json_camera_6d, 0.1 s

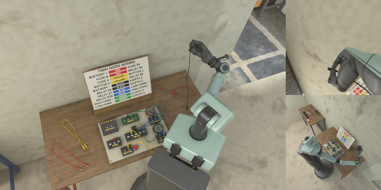R 286 -284 1390, -84 1 -54, -28 -86 43, 0, tips 23 42 129, 25 66 131, 8 54 76, -13 51 67. Base. Camera 1574, 3 -56 -83
{"arm": {"position": [0.286, -0.284, 1.390], "rotation": [0.455, -0.517, -0.725, -0.283, -0.856, 0.432], "gripper": 0.000, "thumb": [0.023, 0.042, 0.129], "index": [0.025, 0.066, 0.131], "middle": [0.008, 0.054, 0.076], "ring": [-0.013, 0.051, 0.067]}, "base": [0.000, 0.000, 0.000]}

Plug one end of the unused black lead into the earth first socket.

{"arm": {"position": [0.278, -0.302, 1.364], "rotation": [0.424, -0.515, -0.745, -0.262, -0.857, 0.444], "gripper": 0.000, "thumb": [0.023, 0.047, 0.127], "index": [0.026, 0.061, 0.129], "middle": [0.008, 0.054, 0.076], "ring": [-0.013, 0.051, 0.067]}, "base": [0.000, 0.000, 0.000]}
